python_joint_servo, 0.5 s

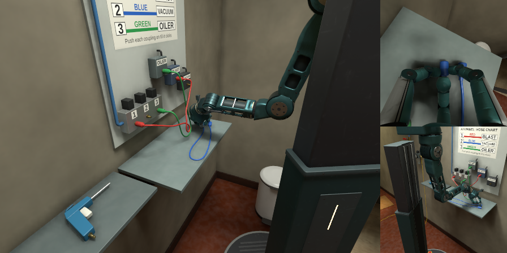R joints -61 7 85 143 45 7, 403 316 9, 53 -16 -83, -50 -85 -15, 20, tips 0 -15 146, 16 9 151, 18 -11 99. Torso joints 820. Base. Camera -584 418 502, 89 -3 -45, -5 -100 -2
arm.servo_j([-1.059, 0.116, 1.477, 2.489, 0.778, 0.116])
arm.gripper.move(0.020)
arm.move_thumb(0.000, -0.015, 0.146)
arm.move_index(0.016, 0.009, 0.151)
arm.move_middle(0.018, -0.011, 0.099)
torso.move(0.820)
base.move(0.000, 0.000, 0.000)

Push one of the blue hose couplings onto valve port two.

arm.servo_j([-1.159, -0.156, 1.748, 2.135, 0.483, 0.405])
arm.gripper.move(0.005)
arm.move_thumb(0.000, -0.001, 0.138)
arm.move_index(-0.003, -0.002, 0.140)
arm.move_middle(0.019, -0.010, 0.099)
